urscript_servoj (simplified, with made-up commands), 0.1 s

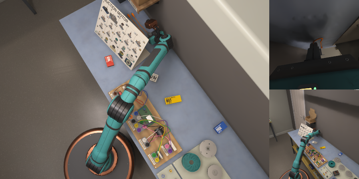R joints -3 35 74 55 60 -91, 1036 207 23, 28 72 -63, -93 36 0, 1. Base. Camera 387 -119 1268, 19 14 -97, 56 -83 -1
servoj([-0.0491, 0.6062, 1.2888, 0.9625, 1.0462, -1.5798])
rq_move(253)
set_base([0.000, 0.000, 0.0000])

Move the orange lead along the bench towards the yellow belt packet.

servoj([0.0057, 0.5655, 1.3480, 0.9679, 1.0789, -1.6287])
rq_move(255)
